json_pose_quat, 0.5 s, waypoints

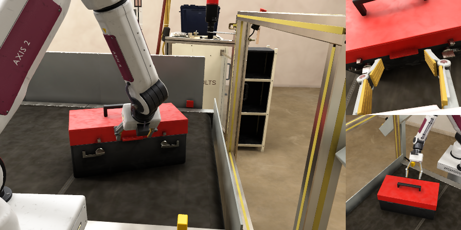R 219 493 161, -24 70 -67, 95 32 -1, 88. Camera 353 -383 544, -1 94 -34, 100 2 2
{"arm": {"position": [0.219, 0.493, 0.161], "rotation": [0.331, -0.535, -0.742, -0.233], "gripper": 0.088}}

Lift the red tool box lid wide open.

{"arm": {"position": [0.212, 0.512, 0.142], "rotation": [0.330, -0.535, -0.742, -0.233], "gripper": 0.085}}
